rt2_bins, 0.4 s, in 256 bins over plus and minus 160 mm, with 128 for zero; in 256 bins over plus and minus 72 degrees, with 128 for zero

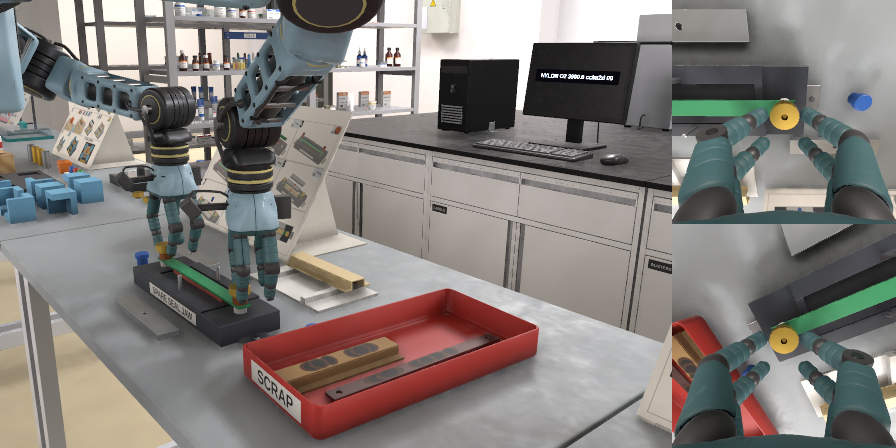R 370 -131 918, 0 0 -100, 39 92 0, 33, tips 19 -25 131, 19 25 131, -19 25 131, -19 -24 131. L 372 120 917, 0 0 -100, 1 100 0, 32, tips 19 24 132, 19 -24 131, -19 -24 131, -19 25 131. Base. Camera -53 -843 1232, 60 75 -27, 78 -62 0

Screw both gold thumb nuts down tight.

0 128 127 128 128 128 124 204 128 133 127 128 124 128 128 123 128 128 133 128 128 127 128 128 128 124 230 128 123 128 128 133 128 128 133 129 128 123 128 128 128 128
